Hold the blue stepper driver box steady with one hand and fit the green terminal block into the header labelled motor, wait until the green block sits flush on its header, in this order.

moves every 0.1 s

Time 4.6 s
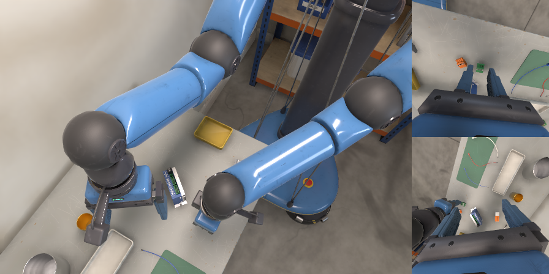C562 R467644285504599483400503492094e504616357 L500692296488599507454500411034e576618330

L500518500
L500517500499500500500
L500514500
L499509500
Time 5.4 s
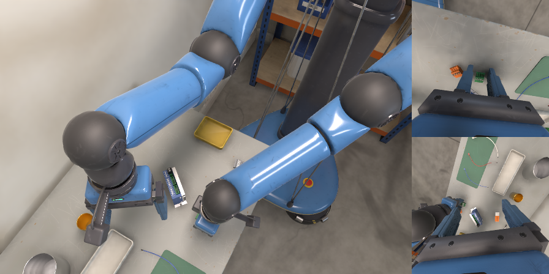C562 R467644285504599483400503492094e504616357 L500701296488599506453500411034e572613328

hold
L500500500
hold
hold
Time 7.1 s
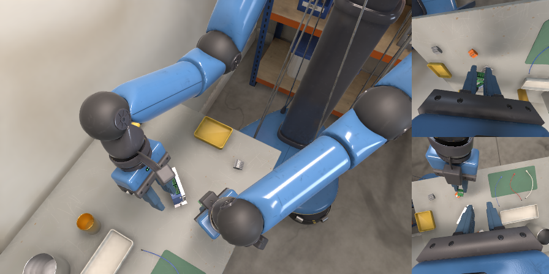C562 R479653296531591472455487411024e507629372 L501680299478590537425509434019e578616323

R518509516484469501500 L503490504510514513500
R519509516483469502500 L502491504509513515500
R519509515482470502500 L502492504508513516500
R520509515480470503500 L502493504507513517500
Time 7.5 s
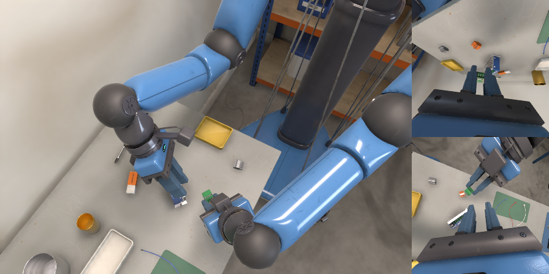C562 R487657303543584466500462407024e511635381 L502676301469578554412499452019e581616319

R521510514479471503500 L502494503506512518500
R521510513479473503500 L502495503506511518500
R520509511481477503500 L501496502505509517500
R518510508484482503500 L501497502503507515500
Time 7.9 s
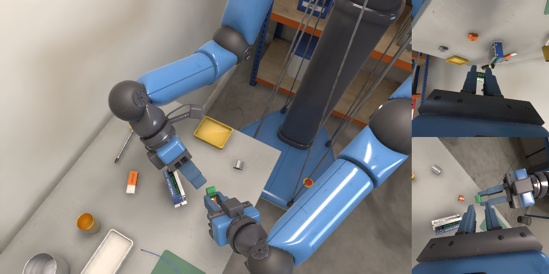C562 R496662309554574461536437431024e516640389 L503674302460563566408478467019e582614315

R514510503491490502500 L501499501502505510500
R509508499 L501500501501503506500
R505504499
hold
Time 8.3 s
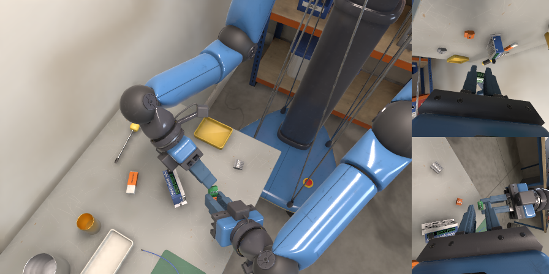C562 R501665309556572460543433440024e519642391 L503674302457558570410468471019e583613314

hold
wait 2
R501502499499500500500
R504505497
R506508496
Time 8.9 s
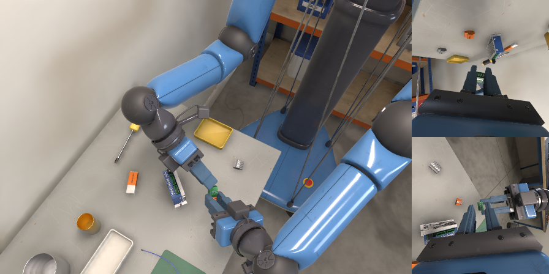C562 R502666309556572459543432440024e520642392 L503674302457558569410468471019e583613314

R507509496499500499500
R507508496
R506507497500500500500
R504505498
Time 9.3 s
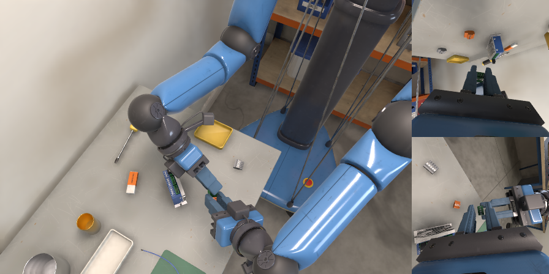C562 R504670307557571459543432441024e521642392 L503674302457558569410468471019e583613314

R502502498
R501501499
hold
hold
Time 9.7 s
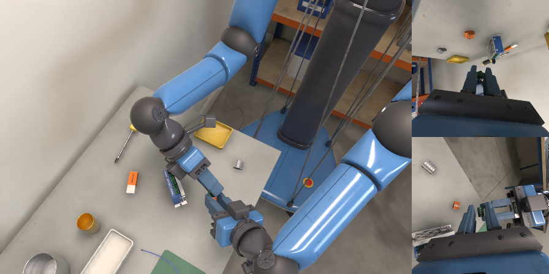C562 R505671306557571459543432441024e521643392 L503674302457558569410468471019e583613314

R500499500500500500476
hold
hold
hold
hold
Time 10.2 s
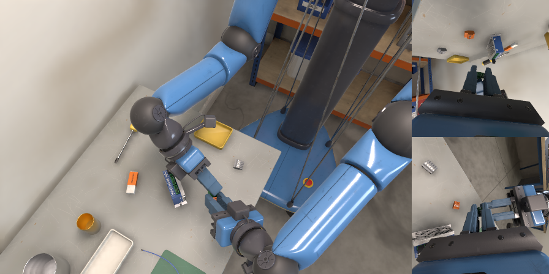C562 R505671306557571459543432441011e521642392 L503674302457558569410468471019e583613314

hold
hold
hold
L500500500500500500515
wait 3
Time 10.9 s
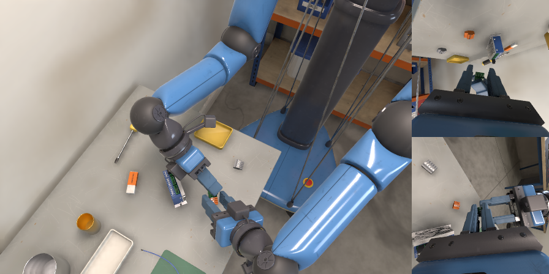C562 R505671306557571459543432441011e521642392 L503674302457558569410468471034e583613313

hold
hold
R500499501 L502497497
R499498502 L506492491
R496497503502504499500 L506491490
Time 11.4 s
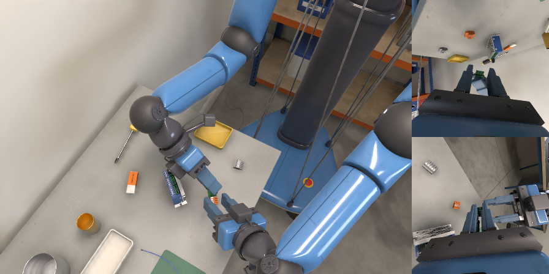C562 R504670307556571459542432440011e521643392 L505672300457558569410468471034e583613313

R492496504505510497500 L504495495
R488496505510518494500
R485497506514526491500 L500500501
R483498506516531489500 L502495497
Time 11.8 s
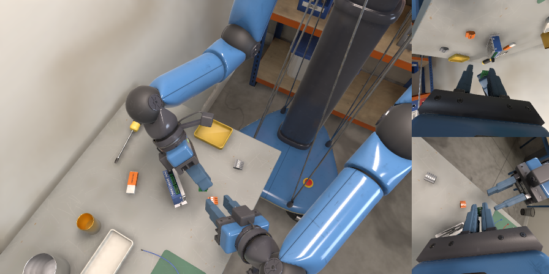C562 R499669309550573454512441420011e521643394 L505671299457558570410468471034e584613312

R482498507515532489500 L508488489498501500500
R483499506514531489500 L511485487493502501500
R485500505512528489500 L509487493486504502500
R487500505511526490500 L506490500480505503500
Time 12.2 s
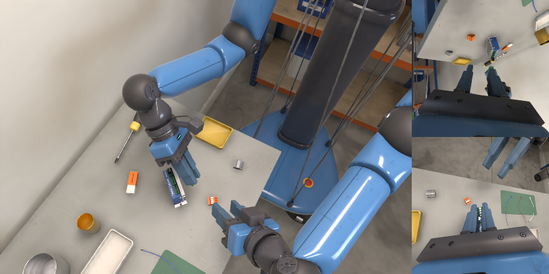C562 R491669311541575449465461415011e522644397 L509665295459567561409463480034e588618315

R485501506511529489500 L503493506476507504500
R483502507511532487500 L500496510474509505500
R482504507511533486500 L497498514472510506500
R483505505510533486500 L495501516472510507500
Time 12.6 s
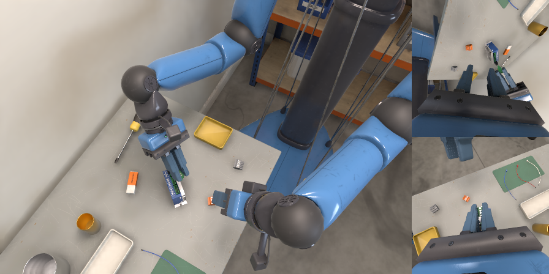C562 R484670314530578444423485438011e523645399 L509664300459584535412453510034e593629327

R485508505508530487500 L494504517472511508500
R488510504506525489500 L493505517472512508500
R492511503504515494500 L492506518472513508500
R496511502 L491507519473513508540
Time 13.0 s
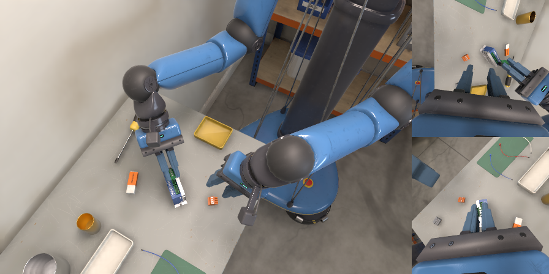C562 R479675316523579442407500463011e524645401 L505666307452588506423455546034e598637341

R498507501 L490508519473513509540
L489510518473513510540
L487512518473514510540
L486513517473514509540
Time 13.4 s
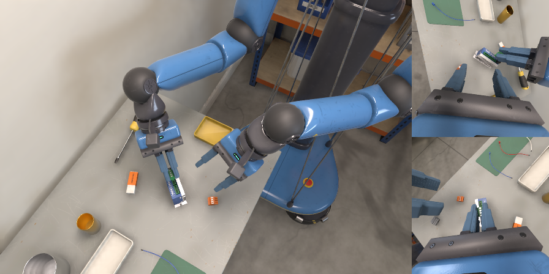C562 R479676316523579442407500463011e524645401 L500671315439577483442471576067e607643352

L484515516473514510534
L482518514474514510500
L482520510478512509500
L482519506483509507500
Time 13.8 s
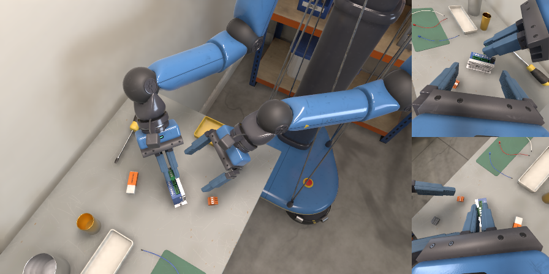C562 R479676316523579442407500463011e524645401 L492679321425560470461496592094e614645358

L485515501490505504500
L490511499497502502500
L495506498
hold
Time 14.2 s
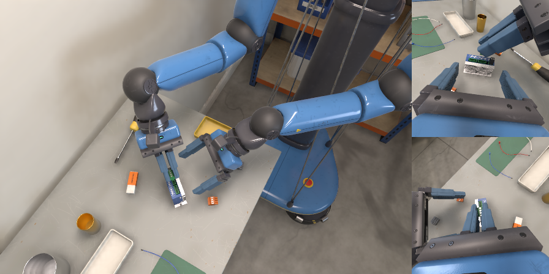C562 R479676316523579442407500463011e524645401 L488683320423556470464501593094e611645357

hold
hold
L497505499
R500500500 L494512497
R500504500 L490517495
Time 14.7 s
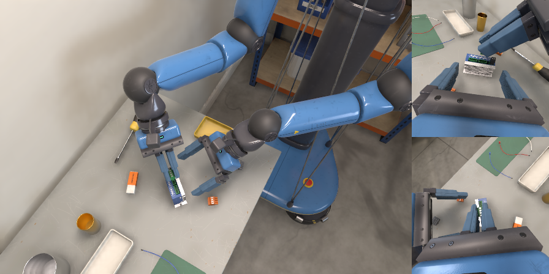C562 R479676316523579442407500463011e524645401 L487685320423556470464500593094e610644357

R500507500 L488519495501500500500
R500509500500501500500 L487517495
R501509500 L489513496
R501507500 L492508497
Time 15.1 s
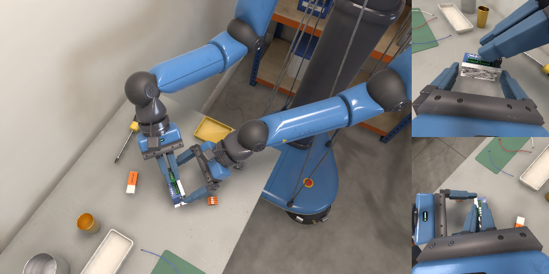C562 R479680316522579442407500464011e525646402 L482693318423556470464500593094e602642355

R500504500 L496505498
hold
L500500500
L500500500500500500460
L500500500500500500460
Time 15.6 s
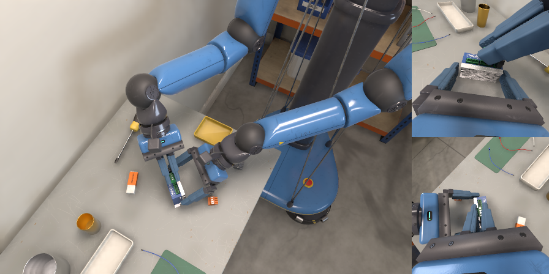C562 R479681316522579442407500464011e525646402 L480694317423556470464500593094e601641354

L500499500500500500460
R501500500
L500500501500500500460
L500500501500500500490
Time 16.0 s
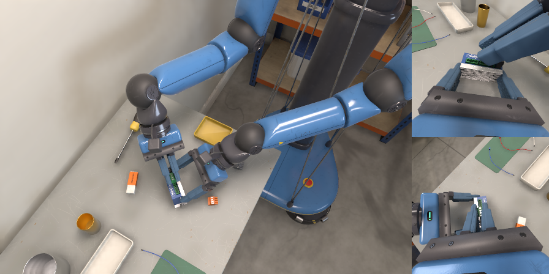C562 R479681316522579442407500464011e525646402 L480694317423556470464500593080e601641354

L500500500500500500490
L500500500500500500490
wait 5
R500501501
R499503501
R499504501
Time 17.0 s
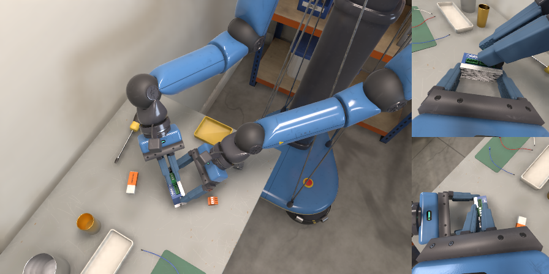C562 R479682316522579442407500464011e525646402 L480694317423556470464500593080e601641354

R500504500
R501505500
R500505500
R500505500
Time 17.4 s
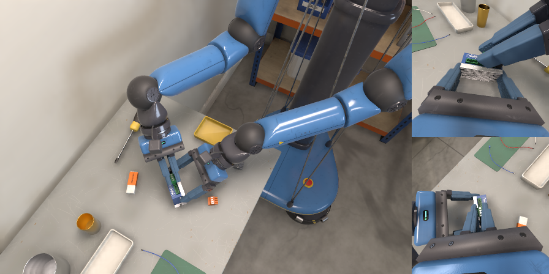C562 R479683316522578442407500464011e526646402 L480694317423556470464500593080e600641354

R500507500
R500508500501500501500
R500510500
R500511500
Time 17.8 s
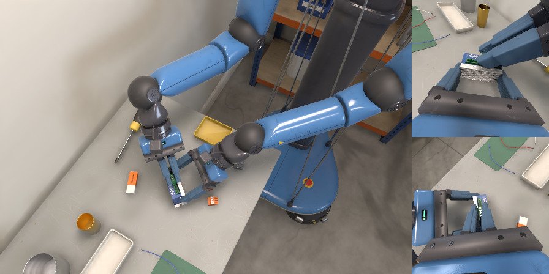C562 R479684316522578442407499464011e526646403 L480694317423556470464500593080e600641354

R500513500
R500515500
R500515500
R500514500
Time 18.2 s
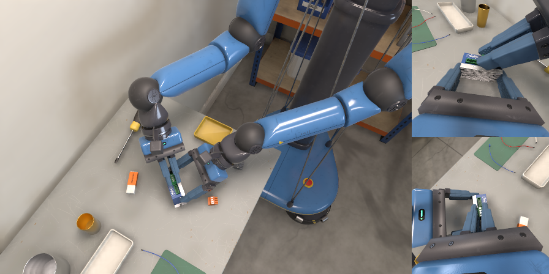C562 R479685316522578441407499464011e526646403 L480694317423556470463500593080e600640354

hold
hold
R500507500 L500501500
R500501500 L500502500
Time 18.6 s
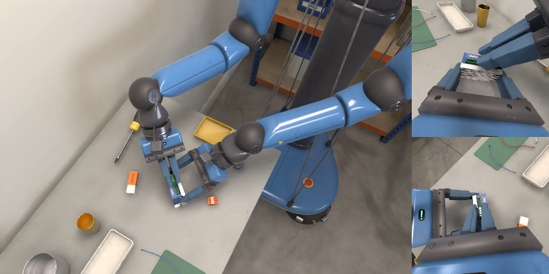C562 R479685316522578442407499464011e526646403 L480694317423556470463500593080e600641354

R500499500
R500497500
hold
hold
R500499500
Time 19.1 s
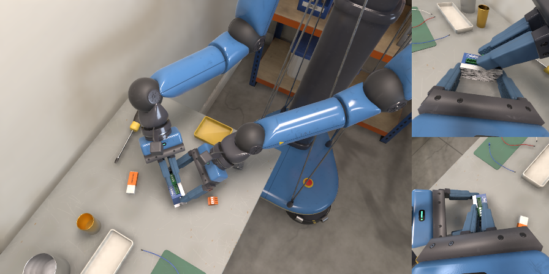C562 R479685316521579443407499464011e526646403 L480694317422555470464499593080e601641354

R500500500500500499515 L501501500500500499514
R500500500500500499513 L500500500
L500500500
hold
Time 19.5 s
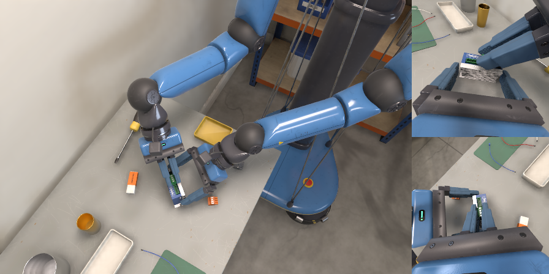C562 R479685316522579443407500464020e526646402 L480694317423556470464500593094e600641354

hold
hold
R500499501 L501498501
R501492501 L508493503
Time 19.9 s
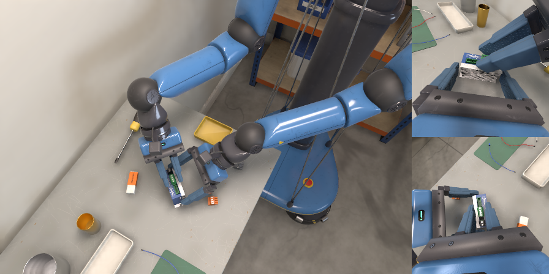C562 R479684316522579443407500464024e526646402 L481693317423556470464500593094e601641354

R501482502 L516486506
R503472504 L523476509
R505467506500500500516 L525468510
R507471510 L522467508
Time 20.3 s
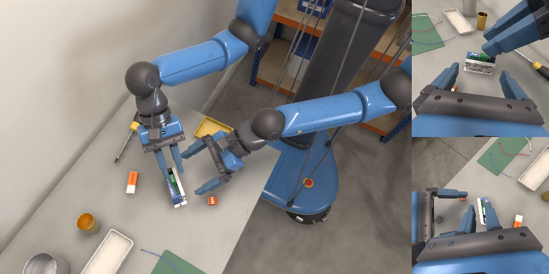C562 R480672318522579443407500464024e526646403 L491682321423556470464500593094e612645357

R508479512 L515470505499499500500
R507488510 L507479502
R504495507 L503488500500500500500
R502499504 L501494500
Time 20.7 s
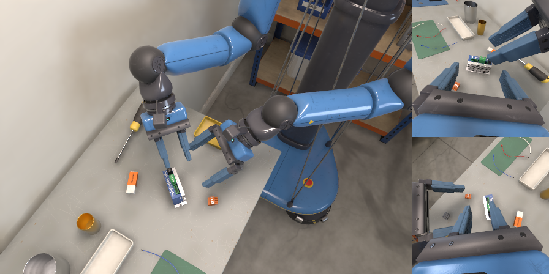C562 R483667322522579443407500464040e528646405 L494674322423556470463500593094e617646359

hold
hold
hold
hold
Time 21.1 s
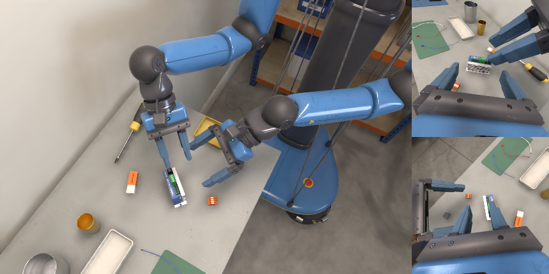C562 R483667322522579443407500464040e528646405 L494674322423556470463500593094e617646359

hold
hold
hold
hold
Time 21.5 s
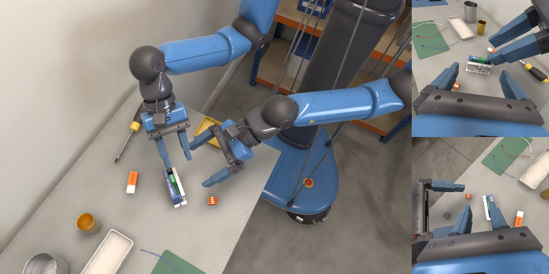C562 R483667322522579443407500464040e528646405 L494674322423556470463500593094e617646359

hold
hold
hold
hold
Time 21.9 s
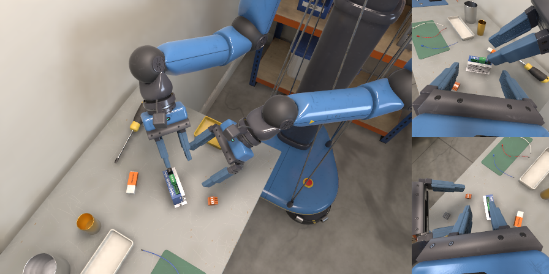C562 R483667322522579443407500464040e528646405 L494674322423556470463500593094e617646359

hold
hold
hold
hold
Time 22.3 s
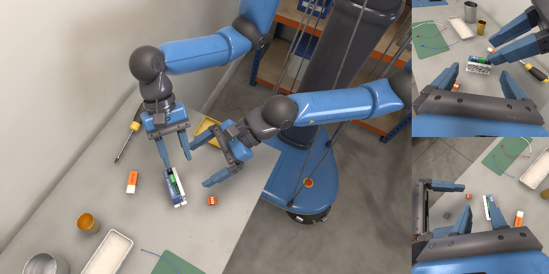C562 R483667322522579443407500464040e528646405 L494674322423556470463500593094e617646359

done
